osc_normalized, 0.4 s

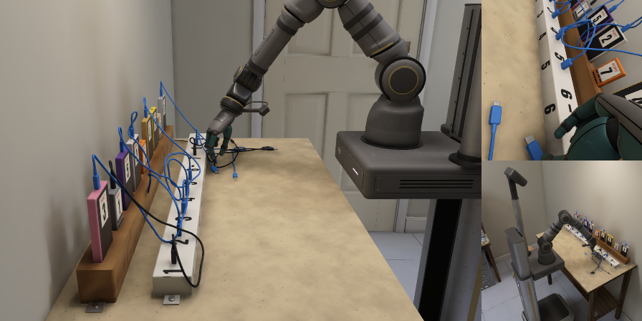R 498 -64 871, 10 -8 -99, 68 73 1, 12, tips 13 22 104, 14 57 105, 5 36 62. Base. Camera 473 1068 1243, -3 -94 -33, -100 3 1

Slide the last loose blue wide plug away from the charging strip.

[0.018, -0.004, -0.069, -0.039, -0.026, 0.145, 0.64, 0.001, 0.006, 0.000, 0.003, -0.002, -0.002, -0.002, 0.000, -0.007, 0.000, 0.000, 0.000]
